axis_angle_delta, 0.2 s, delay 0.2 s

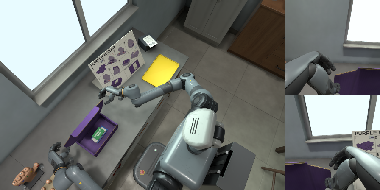R 599 -49 185, 27 63 -73, 96 -26 13, 33, tips 17 22 123, 26 71 125, 6 71 125, -15 71 121. L 598 305 186, 27 -62 -74, -95 -27 -12, 34, tips 17 -22 123, 26 -73 125, 6 -73 125, -15 -72 121. Camera 189 248 1232, 19 -40 -90, -83 -55 6

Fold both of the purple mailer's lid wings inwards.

right position: 0.0 2.2 -0.8; rotation: 0.91 -0.41 0.03 2.0; gripper: 3.0; thumb: 0.1 0.1 0.1; index: 0.0 0.0 0.0; middle: 0.0 -0.1 0.1; ring: 0.0 0.0 0.0
left position: 0.0 -2.3 -0.8; rotation: -0.94 -0.27 -0.22 2.4; gripper: 3.0; thumb: 0.0 -0.1 0.0; index: 0.0 0.2 0.0; middle: 0.0 0.3 -0.1; ring: 0.0 0.0 0.0
